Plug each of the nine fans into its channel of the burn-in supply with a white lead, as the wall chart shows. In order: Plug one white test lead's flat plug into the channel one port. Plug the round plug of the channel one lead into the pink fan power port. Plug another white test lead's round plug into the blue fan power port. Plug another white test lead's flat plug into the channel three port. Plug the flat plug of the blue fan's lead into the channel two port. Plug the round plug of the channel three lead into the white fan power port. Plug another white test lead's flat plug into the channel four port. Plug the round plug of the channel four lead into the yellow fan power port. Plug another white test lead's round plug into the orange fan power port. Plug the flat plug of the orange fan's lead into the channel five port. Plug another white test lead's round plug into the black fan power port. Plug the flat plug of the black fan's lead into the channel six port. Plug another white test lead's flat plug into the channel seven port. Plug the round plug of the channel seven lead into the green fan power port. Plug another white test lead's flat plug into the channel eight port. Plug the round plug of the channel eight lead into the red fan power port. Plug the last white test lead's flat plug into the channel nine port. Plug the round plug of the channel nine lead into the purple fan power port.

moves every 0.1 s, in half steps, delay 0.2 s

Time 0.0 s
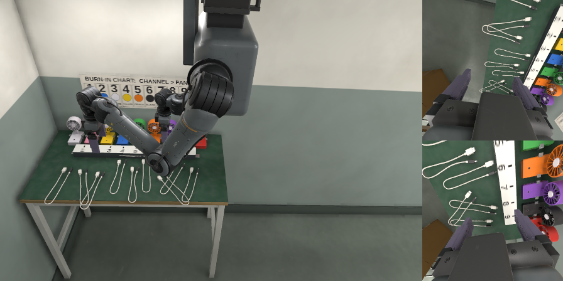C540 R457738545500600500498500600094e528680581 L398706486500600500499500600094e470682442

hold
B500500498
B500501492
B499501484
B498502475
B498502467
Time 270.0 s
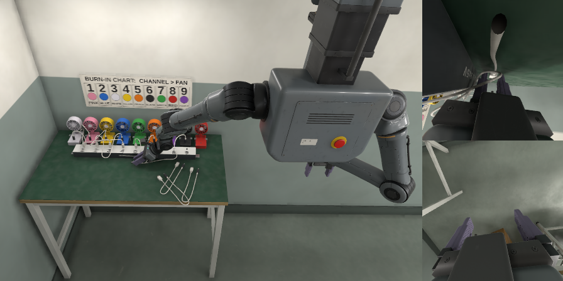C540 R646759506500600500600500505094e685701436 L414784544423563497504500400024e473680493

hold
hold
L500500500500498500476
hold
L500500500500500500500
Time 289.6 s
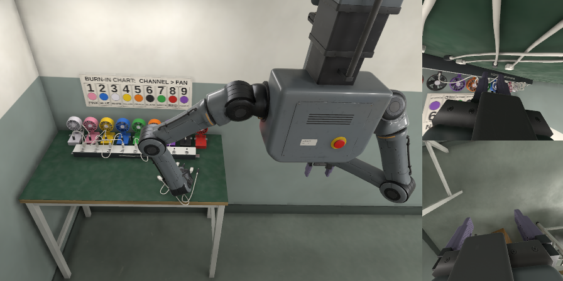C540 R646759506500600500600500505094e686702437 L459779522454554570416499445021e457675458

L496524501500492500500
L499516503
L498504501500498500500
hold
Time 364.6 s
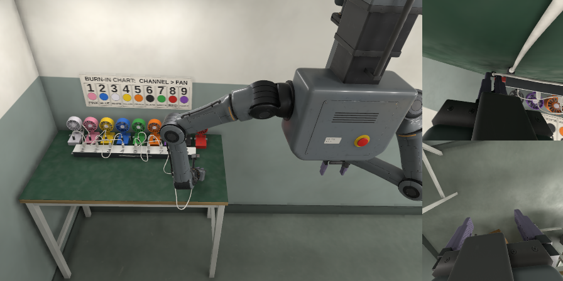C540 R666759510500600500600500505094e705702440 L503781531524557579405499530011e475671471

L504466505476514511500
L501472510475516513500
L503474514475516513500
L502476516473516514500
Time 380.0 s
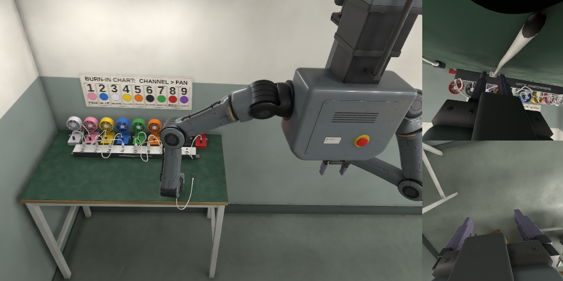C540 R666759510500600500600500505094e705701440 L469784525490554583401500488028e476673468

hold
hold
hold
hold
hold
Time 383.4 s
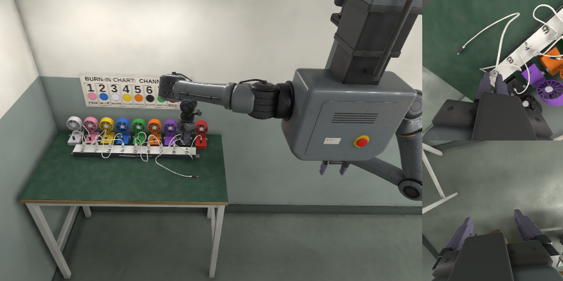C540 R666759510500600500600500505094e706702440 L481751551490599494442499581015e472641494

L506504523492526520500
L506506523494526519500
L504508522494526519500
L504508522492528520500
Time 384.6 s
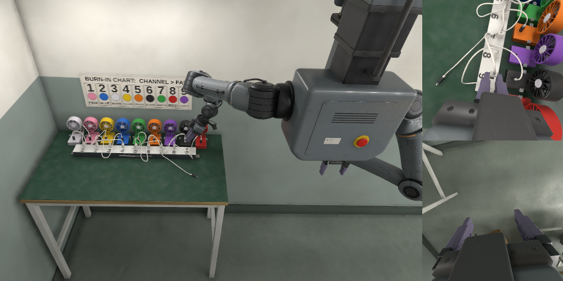C540 R666759510500600500600500505094e706702440 L483763565448585497496501600015e494650520

L503526501
hold
hold
hold
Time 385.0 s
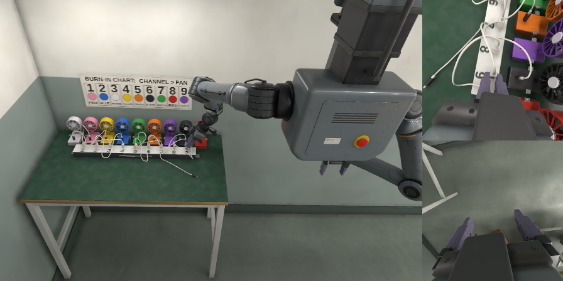C540 R666759510500600500600500505094e706702440 L484772566448585498498501600015e500658522

L502502499
L504506499501500502500
L506506498
L508504497503502501500
L504502501
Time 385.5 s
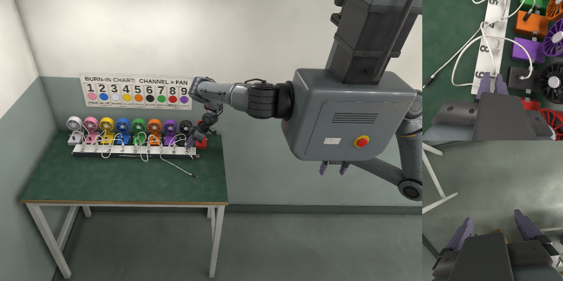C540 R666759510500600500600500505094e706702440 L484772566447585498498501600015e500658522

hold
hold
hold
L503500501
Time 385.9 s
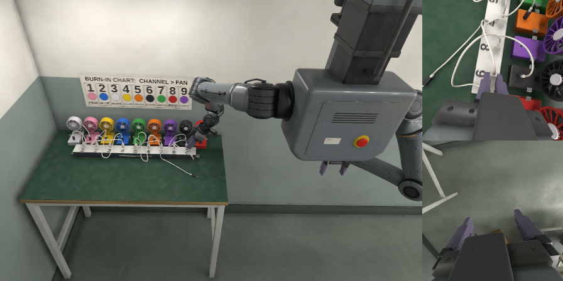C540 R666759510500600500600500505094e706702440 L485773566447585500499500600015e500658522

L504500501
hold
hold
hold
L500504500
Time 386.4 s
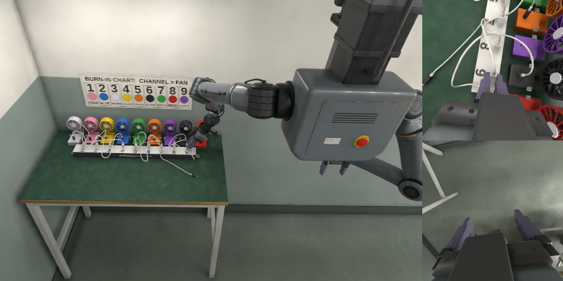C540 R666759510500600500600500505094e706702440 L486773566447585500499500600015e500658522

L500508500
L500508500
L500510500
L500512500
L501512497
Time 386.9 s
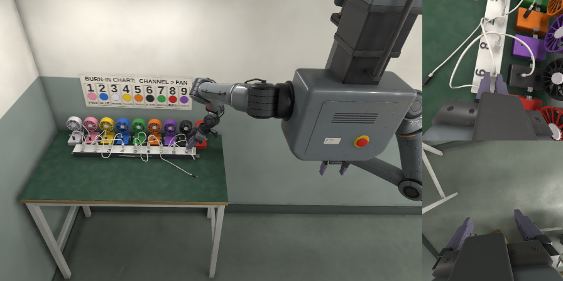C540 R666759510500600500600500505094e706702440 L486774566447585500499500600015e501659523

L501514497
L501516497
L501516497
L501518497
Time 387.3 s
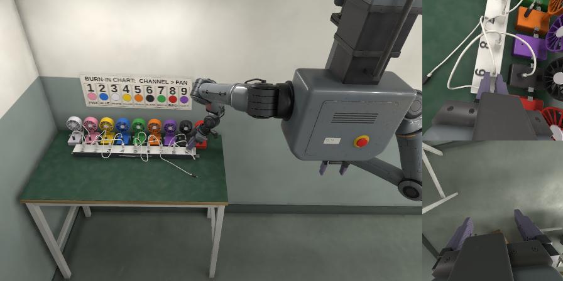C540 R666759510500600500600500505094e706702440 L486775566446584500499500600015e502660523

hold
hold
L501512497
L499508498
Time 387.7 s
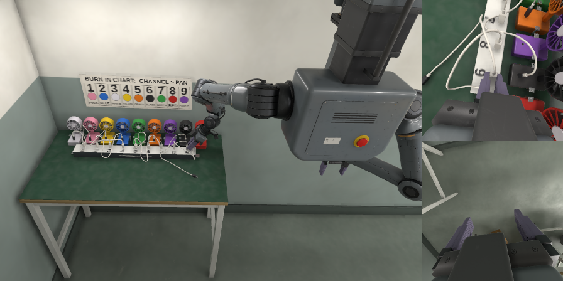C540 R666759510500600500600500505094e706702440 L486775566445584499498500600015e503661523

L499504498
L499500498
L500498500
hold
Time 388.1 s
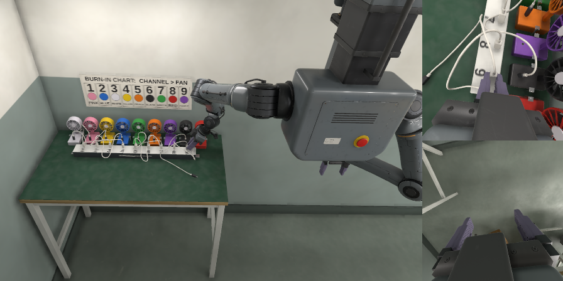C540 R666760510500600500600500505094e706702440 L486775566446584500499500600015e502660523

hold
L500498500500500500514
L500498500500500500509
hold
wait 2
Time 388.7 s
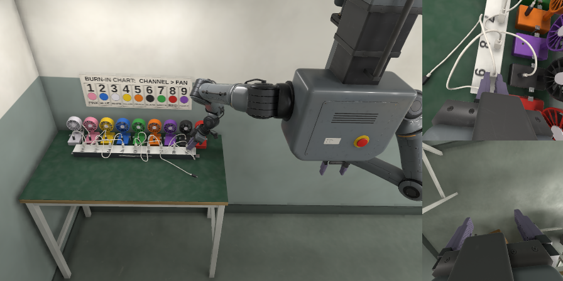C540 R666759510500600500600500505094e706702440 L486775566447585500499500600015e501660523

hold
hold
hold
L506490498
L512476498
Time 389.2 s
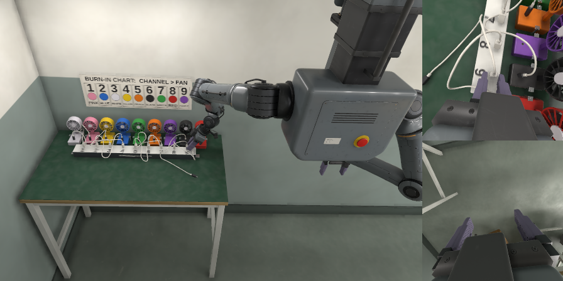C540 R666759510500600500600500505094e706702440 L486775566447585500499500600024e501660523

L515462501
L518454502
L515448501
L513446500
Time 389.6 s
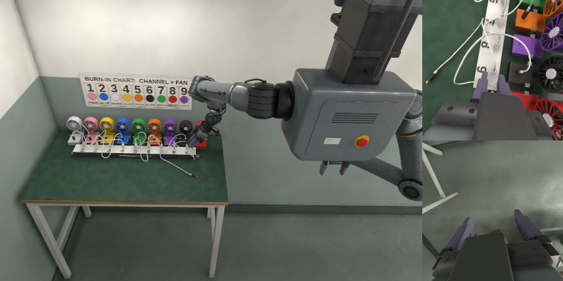C540 R666759510500600500600500505094e706702440 L489769566447585500499499600024e499657523

L509446501
L506448500
L504458499
L502470499e497476503
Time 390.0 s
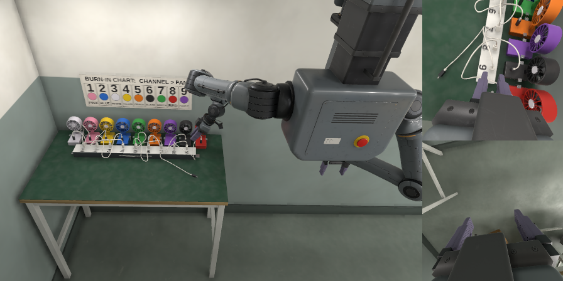C540 R666759510500600500600500505094e706702440 L491756566447585500499499600024e496650522

L502484499
hold
hold
hold
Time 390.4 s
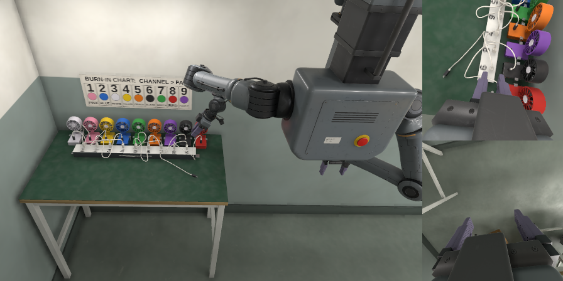C540 R666759510500600500600500505094e705701440 L492751566447585500499499600024e494645522

L502500489498500494500
L504500475495498485500
L504502463494498477500
L507502453494498470500
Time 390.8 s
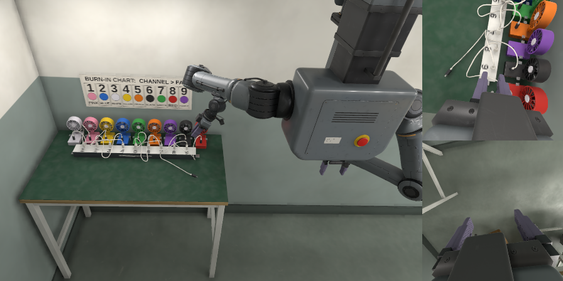C540 R666759510500600500600500505094e705701440 L492751564450587499499501600024e493645521

L507500447492498467500
L507500447491498467500
L509498448491498467500
L509498448492498467500
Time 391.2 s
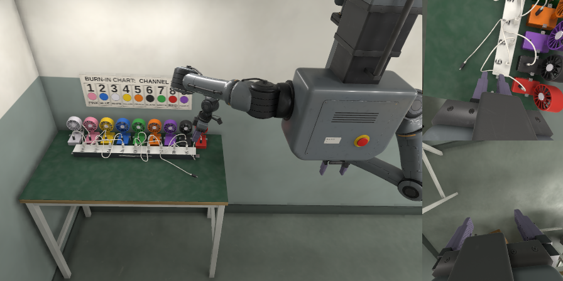C540 R666759510500600500600500505094e705701440 L494751553471595493498507600024e482642511

L509500446492498467500
L509500448491498469500
L507498459493498475500
L505498473496500482500
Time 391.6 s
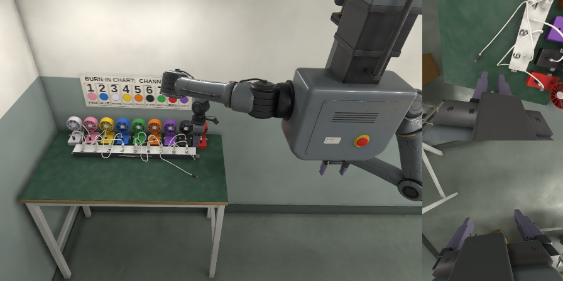C540 R666759509500600500600500505094e705701440 L496751542495599487499513599024e474640498

L504498486499500490500
hold
hold
hold
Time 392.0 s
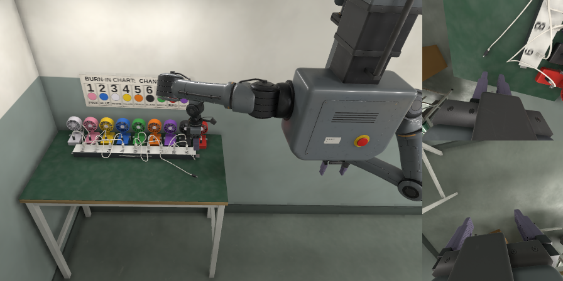C540 R666759510500600500600500505094e705701440 L497750537507599484500516599024e470639492

hold
B500501499
hold
L499500498500498500500 B499502498
L501500497 B498503497
L501500496 B498503496
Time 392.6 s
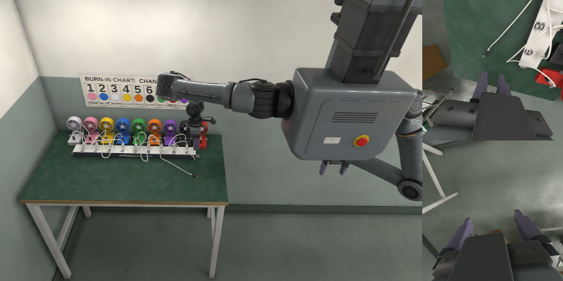C540 R666759509500600500600500505094e705701440 L497750537507599484500516599024e470639492

L501500496500498500500 B498504495
L503500497 B498504495
L502500495500498500500 B498505494
L502500495500496500500 B498505493
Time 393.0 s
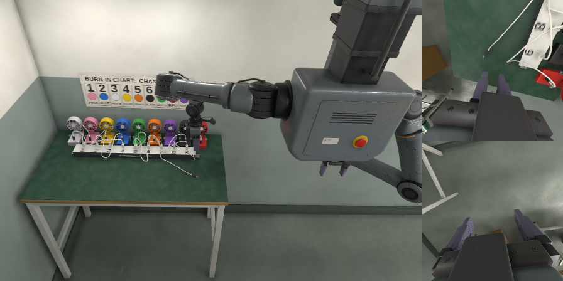C540 R665759508500600500600500503094e703701438 L497750537507599484500516599024e469639492

L503500497 B497506492
L504500494500498500500 B496507492
L503500492500496500500 B496507491
L501500493500496500500 B497507491
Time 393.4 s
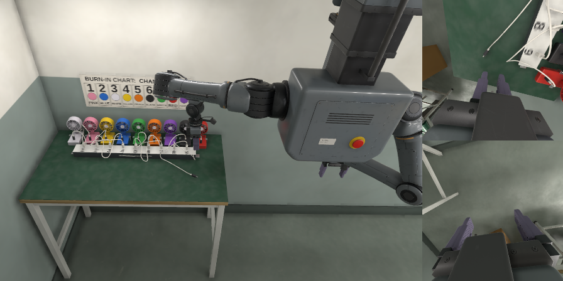C540 R664759505500600500600500501094e701701434 L497750537507599484501516599024e467639493

L504500494500496500500 B496508490
L504500494500494500500 B496509489
L504500490 B495509488
L505500491500496500500 B495510488
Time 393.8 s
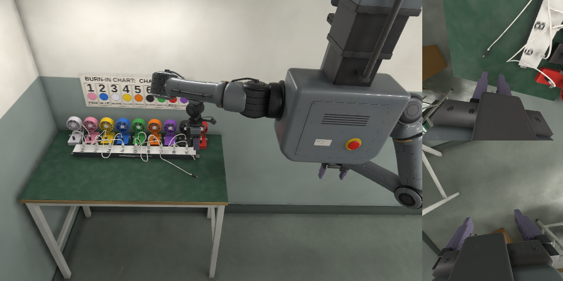C540 R662759502500600500600500498094e697701430 L497750537507599484500516599024e465639494

L506500493500494500500 B495510487
L503500492500494500500 B495510487
L505500491500494500500 B495511486
L506500490500494500500 B495512486
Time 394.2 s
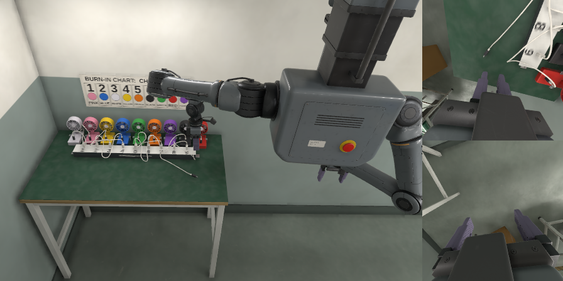C540 R659759497500600500600500494094e692701424 L497750537507599484500516599024e461639496

L506500490500494500500 B494512485
L505500488500494500500 B494512485
L507500487500494500500 B494512484
L506500490500494500500 B494513484
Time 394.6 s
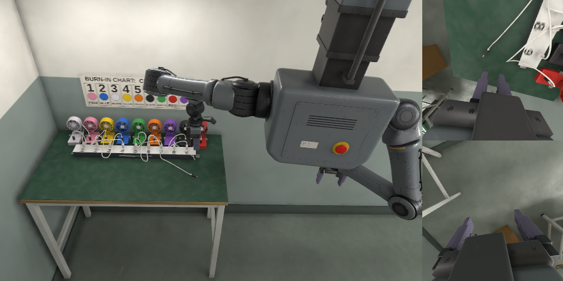C540 R656759492500600500599500490094e685701418 L497750537507599484500516599024e458639499

L506500490499494498500 B493514483
L506500487499494498500 B493514483
L506500487500494500500 B493514483
L507500489500492500500 B493514483
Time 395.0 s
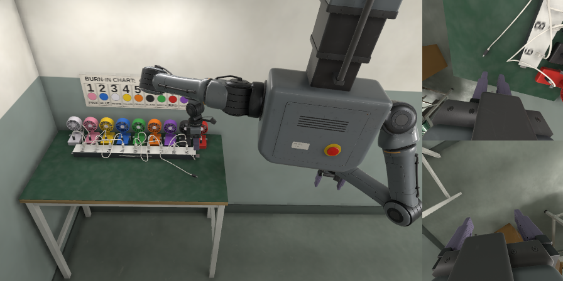C540 R653759486500600500599500484094e678701411 L497750537507598484500516599024e454639502

L507500489500492500500 B493514482
L507500488500492500500 B493514481
L508500487500494500500 B493515481
L508500487500494500500 B493515482
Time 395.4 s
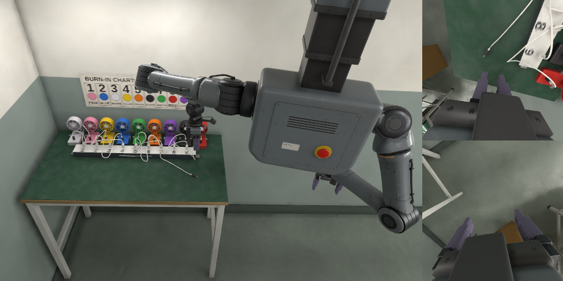C540 R649759481500600500598500480094e669701404 L497750537507598484500516599024e450639505

L505500487500492500500 B493515482
L508500487500492500500 B493515481
L508500487500492500500 B493515480
L507500487500492500500 B492515481
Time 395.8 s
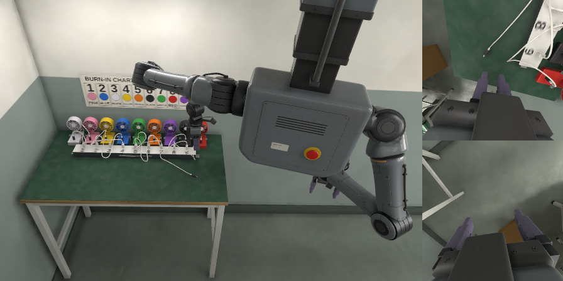C540 R643759475500600500596500473094e660701397 L497750537507598484500516599024e446639510

L507500487500492500500 B492515481
L507500486500492500500 B493516481
L509500489500492500500 B493516481
L508500491500494500500 B493515481
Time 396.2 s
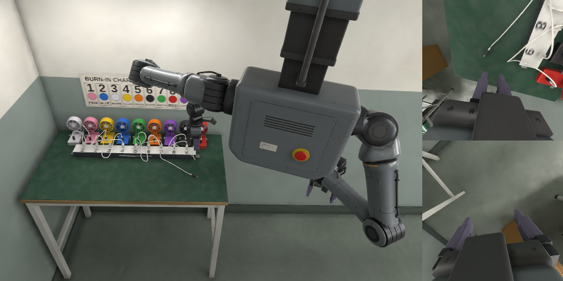C540 R638759469500600500595500468094e650701391 L497750536507598484500516599024e442639515

L506500486500494500500 B492515481
L508500485500492500500 B492515481
L506500486500492500500 B493515481
L507500487500492500500 B493515481
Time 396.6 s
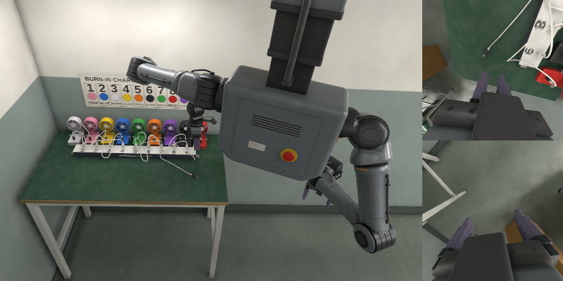C540 R632759464500600500592500462094e639701385 L498750537507598484500516599024e439639521

L508498489500492500500 B493515481
L507500487500492500500 B493515481
L507500490500494500500 B493514482
L508500488500494500500 B493514483
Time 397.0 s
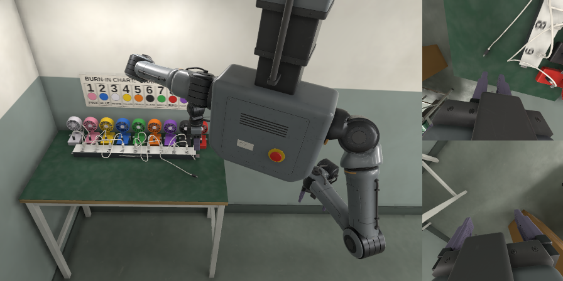C540 R626759459500600500590500457094e629701380 L498750537507598484500516599024e436639527

L508500488500492500500 B493514483
L505500488500492500500 B493514483
L506500489500494500500 B494513483
L507500488500494500500 B494513483
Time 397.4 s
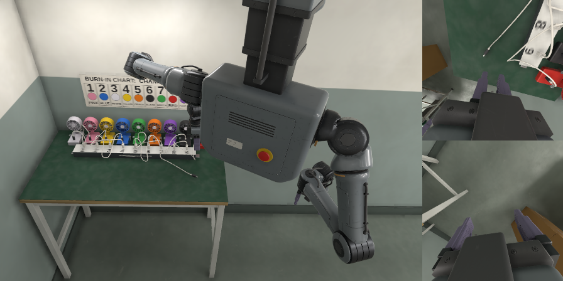C540 R620759455500600500588500452094e618701375 L498750537506598484500516599024e434640533

L509500489500494500500 B494513484
L506500489500494500500 B494513485
L504500491500494500500 B494512485
L506500492500494500500e500494503 B494511485
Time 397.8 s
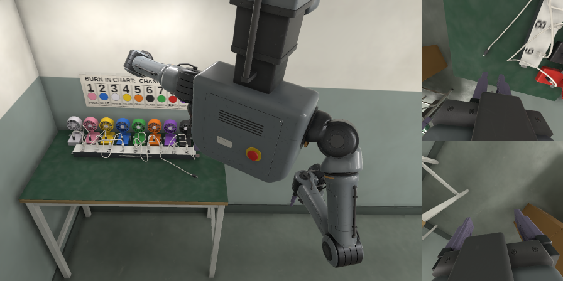C540 R615759451500600500585500447094e608701372 L498750537506598484500516599024e433640539

L507500490501494498500 B494511486
L506500492500496500500 B495511487
L502500489500496500500 B495510487
L505500492500494500500 B495510487
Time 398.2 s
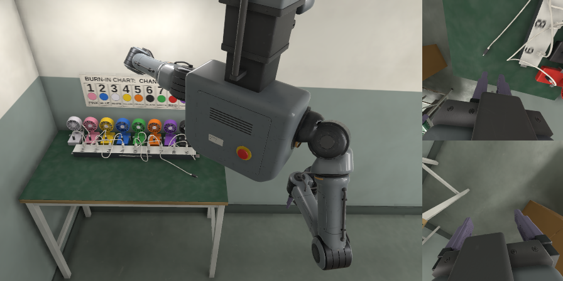C540 R610759448500600500582500443094e599701369 L498750537507599484500516599024e432640544

L505500492 B495509488
L504500493500496500500 B496509489
L504500493500496500500 B496508490
L504500493500496500500 B496508490
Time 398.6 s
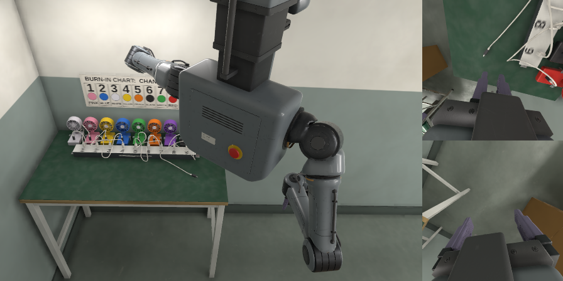C540 R605759446500600500580500440094e592701367 L498750537506599484501516599024e432640549

L504500493500496500500 B497507491
L503500495500496500500 B497507492
L505500496 B497506492
L503500495500498500500 B497506493
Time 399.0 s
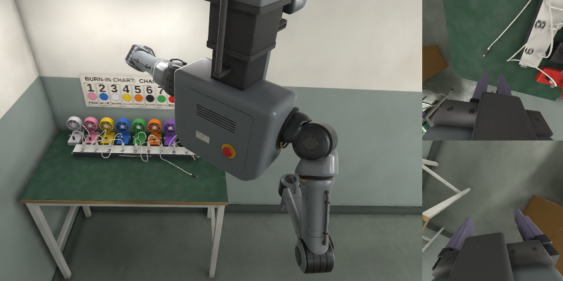C540 R602759444500600500578500438094e586701366 L498750537506599484500516599024e432640553

L503500495 B497505494
L502500496500498500500 B498504495
L502500496 B498504495
L502500496500498500500 B498503496
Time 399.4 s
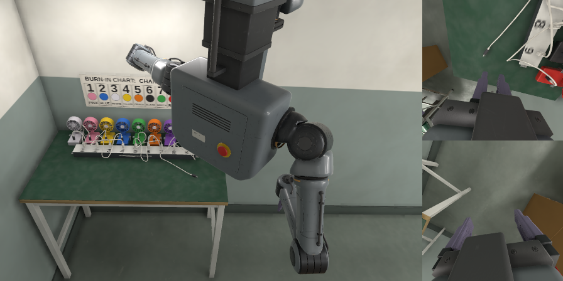C540 R599759443500600500577500437094e581701365 L498750537506599484501516599024e432641555

B499502497
L501500498 B499502497
hold
L500500500500498500500
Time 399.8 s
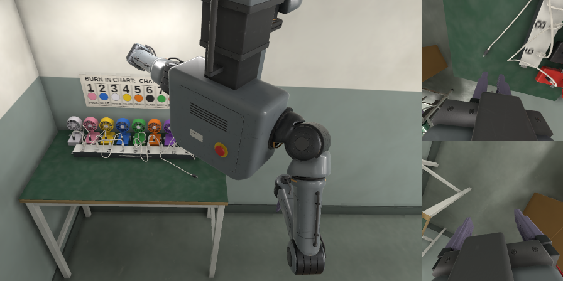C540 R598759442500600500576500435094e579701365 L498750537506599484501516599024e432641557

hold
hold
hold
L495500493499500493500
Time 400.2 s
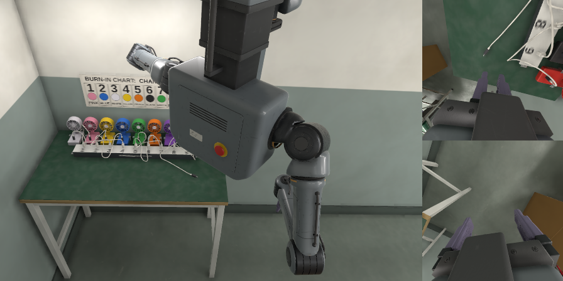C540 R598759442500600500576500435094e578701365 L498750537506599484500516599024e432641557

L489500486498502486500
L482500479498502478500
L483500476497502471500
L484502474496502469500
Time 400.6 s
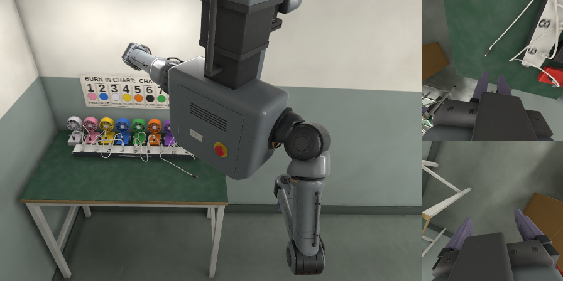C540 R598759442500600500576500435094e578701365 L497750535514598483502517599024e428640554

L487502477496502469500
L490502479497502467500
L493502483499502468500
L495504484498502470500
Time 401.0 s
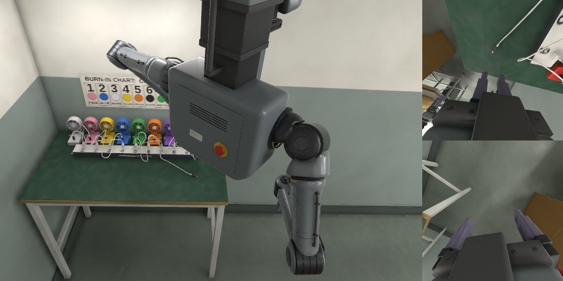C540 R598759442500600500576500435094e578701365 L494751530532593480507518598024e416634545

L497504485496502469500
L498506486496502469500
L500506487498502470500
L501508489499502468500
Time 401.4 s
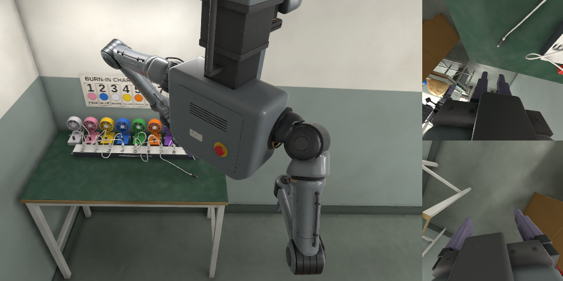C540 R598759442500600500576500435094e578701365 L493751526553582478513518598024e412632541

L502510492497502467500
L503512495496502469500
L505516496499502472500
L508538497507508479500
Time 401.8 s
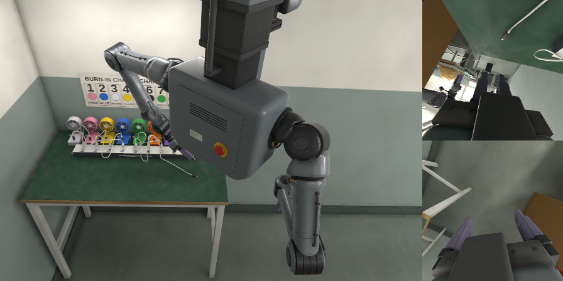C540 R598759442500600500576500435094e578701365 L493753524573564475520515597024e414636542

L512562499514512487500
L515580501517512493500
L511588501516508495500
L505574498509504496500
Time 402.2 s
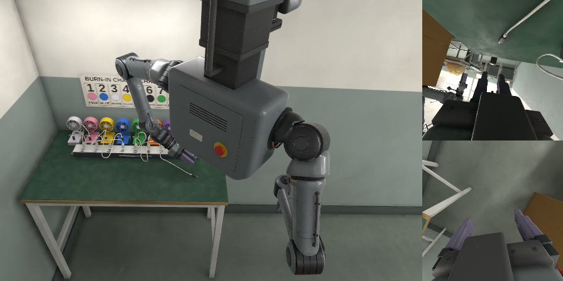C540 R598759442500600500576500435094e578701365 L495764523580554473528506596024e422648547

L501550498
L499526502
hold
hold
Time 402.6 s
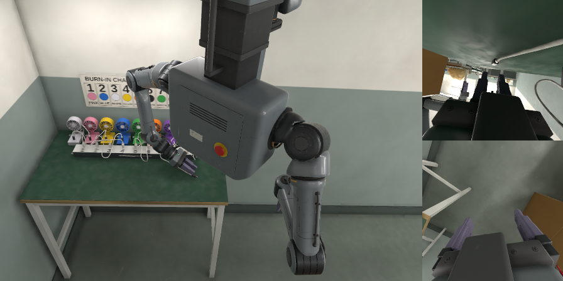C540 R598759442500600500576500435094e578701365 L496778523580554474531500595024e430663548

hold
L498508499
L498516499501502503500
L500518500
L499518502500502500500
